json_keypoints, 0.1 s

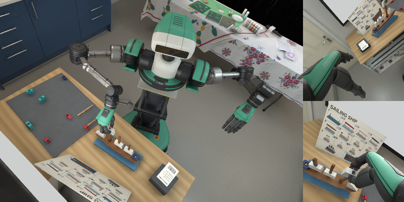R 488 -178 231, 5 17 -98, 96 -29 -1, 12, tips 14 32 124, 24 59 125, 6 60 125, -10 43 56, -22 42 51. L 297 412 364, 0 0 -100, -87 49 1, 96, tips 15 12 123, 21 -106 124, 4 -106 125, -13 -107 122, -28 -104 102. Base. Camera 894 -8 1146, -59 -1 -81, -25 95 17
{"right": {"points": [482.9, -198.9, 349.0, 472.9, -173.7, 230.9, 503.8, -183.0, 230.8], "thumb": [14.2, 32.1, 124.2], "index": [24.1, 58.6, 125.5], "middle": [6.0, 60.0, 125.1], "ring": [-10.2, 42.7, 56.0], "little": [-21.9, 41.6, 51.0]}, "left": {"points": [297.6, 411.1, 483.8, 246.6, 440.2, 364.1, 347.6, 383.1, 363.5], "thumb": [15.0, 12.0, 123.1], "index": [21.1, -105.7, 124.2], "middle": [4.0, -106.2, 125.3], "ring": [-12.5, -106.9, 121.5], "little": [-28.1, -104.4, 102.2]}, "base": [0.0, 0.0, 0.000]}

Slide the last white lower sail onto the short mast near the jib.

{"right": {"points": [482.9, -198.8, 337.7, 478.9, -175.4, 219.6, 498.1, -181.2, 219.5], "thumb": [15.8, 46.4, 120.1], "index": [22.5, 50.1, 122.6], "middle": [5.7, 53.8, 122.4], "ring": [-10.3, 42.9, 55.8], "little": [-21.3, 41.2, 51.4]}, "left": {"points": [297.4, 411.2, 483.8, 246.5, 440.3, 364.1, 347.4, 383.1, 363.5]}, "base": [0.1, 0.0, 0.000]}
